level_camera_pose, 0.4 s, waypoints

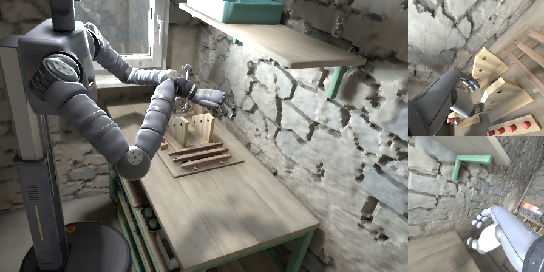R 133 499 990, 56 82 13, 80 -49 -36, 33, tips 15 23 124, 23 71 126, 6 71 125, -10 40 66, -21 39 60. L -37 713 1416, -15 97 21, -83 0 -56, 36, tips 14 -22 125, 23 -72 126, 6 -72 125, -10 -40 66, -21 -39 60. Base. Camera 907, 6 51 86, 99 -12 0
R533625497556582513580451464033t500500500i500500500m500500500r500500500l500500500 L491678604485597521417500444036t500500500i500500500m500500500r500500500l500500500 B500500500

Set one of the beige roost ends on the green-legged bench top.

L489694607486597521417500445036t500499500i500501500m500501500
